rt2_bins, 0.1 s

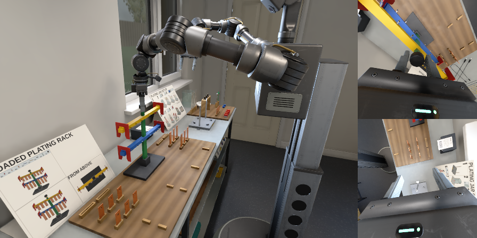R 561 -339 477, 4 38 -92, 100 -8 1, 76. L 645 155 347, 0 0 -100, -50 87 0, 41. Base. Camera 195 1021 654, 28 -89 -36, -95 -30 1

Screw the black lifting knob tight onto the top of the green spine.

0 128 128 128 128 128 128 78 127 128 128 128 128 171 160 128 128 128
